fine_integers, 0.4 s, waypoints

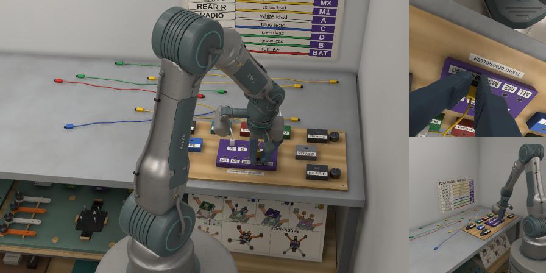R 299 -310 822, 17 0 -99, 29 96 5, 10. Base. Camera -881 94 1964, 74 -17 -65, -24 -97 -3
29911,-31011,82171,4374,29399,429,1023,0,0,0

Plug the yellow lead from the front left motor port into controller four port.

29945,-31041,82139,3882,29519,531,2137,11,0,2
